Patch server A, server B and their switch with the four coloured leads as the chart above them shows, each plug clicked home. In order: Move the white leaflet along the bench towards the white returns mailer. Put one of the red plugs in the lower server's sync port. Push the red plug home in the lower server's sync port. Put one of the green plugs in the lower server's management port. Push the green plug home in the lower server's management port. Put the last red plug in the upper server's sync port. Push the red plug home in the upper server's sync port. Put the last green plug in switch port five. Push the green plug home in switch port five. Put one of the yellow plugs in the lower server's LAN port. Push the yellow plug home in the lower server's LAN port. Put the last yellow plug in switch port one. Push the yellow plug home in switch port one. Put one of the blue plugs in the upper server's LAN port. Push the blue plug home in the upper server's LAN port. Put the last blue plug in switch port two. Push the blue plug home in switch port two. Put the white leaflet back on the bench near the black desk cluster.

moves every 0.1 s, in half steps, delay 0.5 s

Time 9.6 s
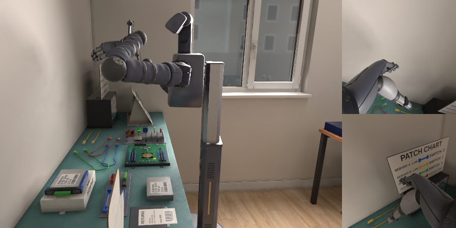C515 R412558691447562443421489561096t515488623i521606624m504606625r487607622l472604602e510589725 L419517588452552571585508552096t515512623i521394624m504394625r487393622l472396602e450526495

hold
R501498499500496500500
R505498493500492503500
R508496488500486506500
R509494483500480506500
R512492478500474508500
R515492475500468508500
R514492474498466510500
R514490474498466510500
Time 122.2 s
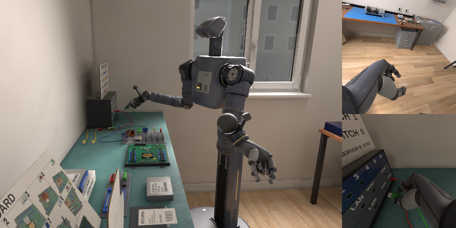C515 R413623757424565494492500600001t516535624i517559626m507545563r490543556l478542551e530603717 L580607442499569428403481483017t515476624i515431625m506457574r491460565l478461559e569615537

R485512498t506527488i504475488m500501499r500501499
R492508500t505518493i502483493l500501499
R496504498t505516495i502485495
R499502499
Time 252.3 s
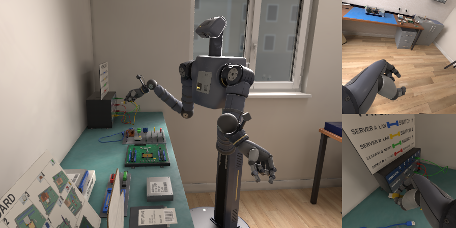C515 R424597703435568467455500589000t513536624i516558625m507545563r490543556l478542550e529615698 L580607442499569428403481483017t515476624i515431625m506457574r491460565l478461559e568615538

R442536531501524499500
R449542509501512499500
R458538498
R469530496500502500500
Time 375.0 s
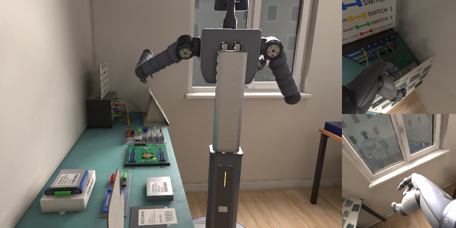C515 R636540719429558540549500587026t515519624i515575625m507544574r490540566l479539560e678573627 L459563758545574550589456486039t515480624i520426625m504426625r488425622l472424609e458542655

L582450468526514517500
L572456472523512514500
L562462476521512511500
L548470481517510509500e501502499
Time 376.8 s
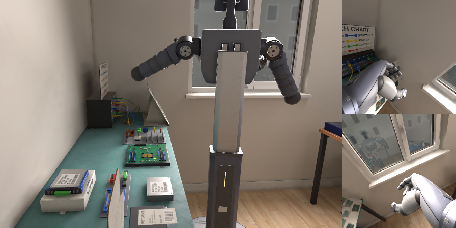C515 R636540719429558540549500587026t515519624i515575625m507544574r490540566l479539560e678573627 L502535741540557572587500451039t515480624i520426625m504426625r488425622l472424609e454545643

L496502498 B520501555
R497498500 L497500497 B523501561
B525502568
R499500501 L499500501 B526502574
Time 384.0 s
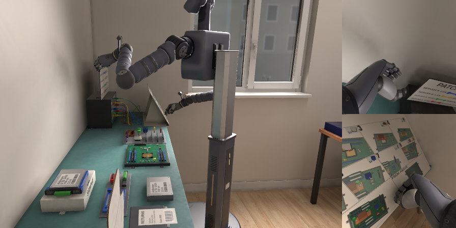C515 R490638769440567456440500580000t515538624i516554625m506544574r490540566l478539560e591583723 L395535662464557574590500543039t515480624i520426625m504426625r488425622l472424609e448545567

R461500495499500499500i499503501
R466500496
R475502496i499503501
R480502496
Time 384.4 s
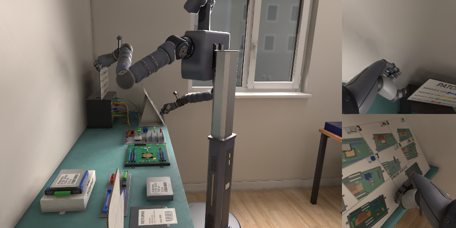C515 R481638768440567456440500580000t515538624i517554625m506544574r490540566l478539560e585583724 L396535663464557574590500543039t515480624i520426625m504426625r488425622l472424609e448545567

R486502497
R490502498
R493502498i499504500
hold
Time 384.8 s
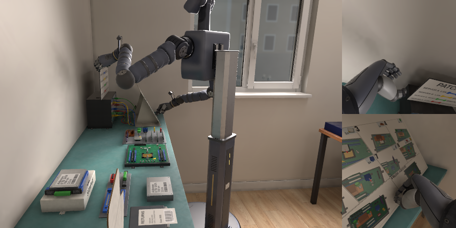C515 R472638767441567455440501580000t515538624i516555626m506544574r490540566l478539560e577583725 L395535662464557574590500543039t515480624i520426625m504426625r488425622l472424609e448545567

hold
hold
Ri499503501
R499500501
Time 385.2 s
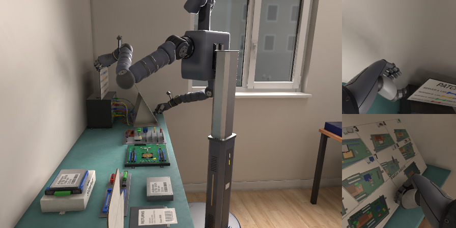C515 R469638767440567455440500580000t515538624i516554626m506544574r490540566l478539560e574583725 L396535662464557574590500543039t515480624i520426625m504426625r488425622l472424609e448545567

hold
R493500501i500501501
R489500502
R481500503
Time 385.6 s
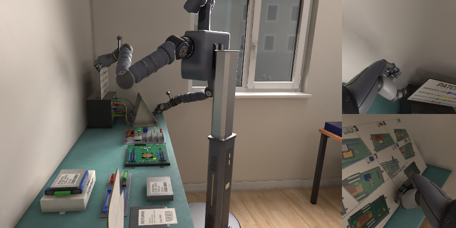C515 R469638766441567455440500580000t515538624i516557625m506544574r490540566l478539560e574583725 L396535662464557574590500543039t515480624i520426625m504426625r488425622l472424609e448545567

R476500503
R474500502i499503501
R476500503
R480500502
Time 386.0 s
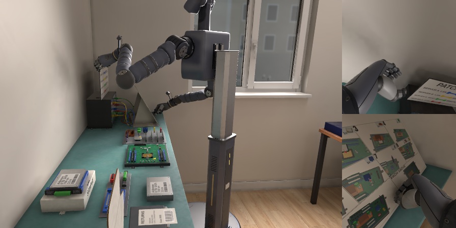C515 R468638767441567455440500580000t515538624i516556626m506544574r490540566l478539560e573582725 L396535662464557574590500543039t515480624i520426625m504426625r488425622l472424609e448545567

R483500502
R487502501
R492502500i499504501
R494502500i499505501
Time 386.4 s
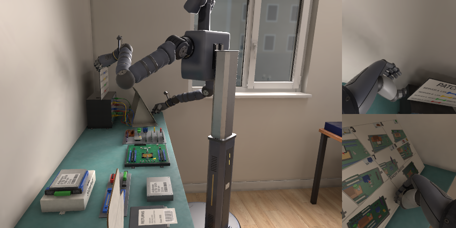C515 R464638768441567455440501580000t515538624i516554626m506544574r490540566l478539560e569582726 L396535662464557574590500543039t515480624i520426625m504426625r488425622l472424609e448545567

hold
hold
hold
hold
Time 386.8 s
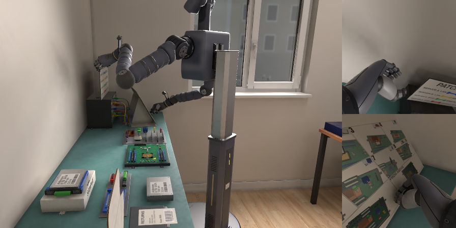C515 R461638768440567455440500580000t515538624i516554626m506544574r490540566l478539560e565581727 L396535662464557574590500543039t515480624i520426625m504426625r488425622l472424609e448545567

R515498502t500491500i498512499
R534492504t500483500i498523498
R556484508t500476500i499524498
R572476510i500515500
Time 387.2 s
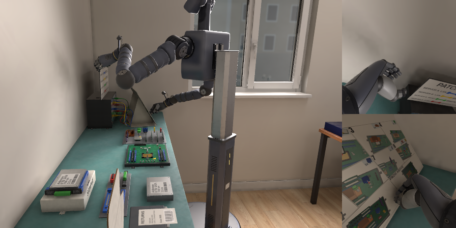C515 R460638768440567455440500580000t515538624i516556626m506544574r490540566l478539560e565580727 L396535662464557574590500543039t515480624i520426625m504426625r488425622l472424609e448545567

R580458511i501505501
R582438509
R572422507i500499500
R558414507
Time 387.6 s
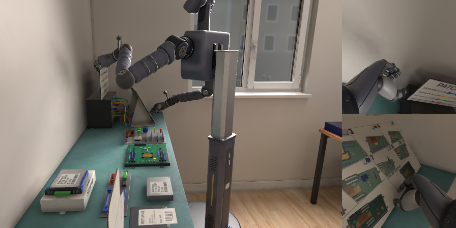C515 R467636769441567455440501580021t515524624i514576625m506544574r490540566l478539560e572582726 L395535662465557574590500543039t515480624i520426625m504426625r488425622l472424609e448545567

R545418505
R537430504
R527444503
R520456504
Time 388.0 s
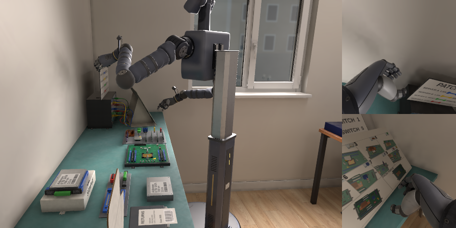C515 R482626771441567456441500581034t515513624i515581626m506544574r490540566l478539560e587582726 L396535663464557574590500543039t515480624i520426625m504426625r488425622l472424609e448545567

R513470502
R508482500
R506490500500500500500
hold
